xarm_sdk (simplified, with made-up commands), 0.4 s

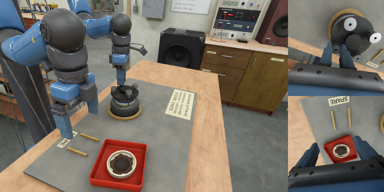R 451 -386 1005, 0 0 -100, 15 99 0, 94. L 467 -89 985, 0 0 -100, 10 -100 0, 23. Base. Camera 655 -673 1287, -12 84 -52, 98 18 7
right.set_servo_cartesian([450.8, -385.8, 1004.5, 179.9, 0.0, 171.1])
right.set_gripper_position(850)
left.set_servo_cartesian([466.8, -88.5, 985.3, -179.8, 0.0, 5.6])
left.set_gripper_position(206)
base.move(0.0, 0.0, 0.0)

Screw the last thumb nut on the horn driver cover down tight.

right.set_servo_cartesian([450.5, -385.8, 1004.8, 179.9, 0.1, 171.1])
left.set_servo_cartesian([467.0, -88.8, 986.1, -180.2, -0.3, 4.5])
left.set_gripper_position(360)
base.move(-0.1, 0.1, 0.0)
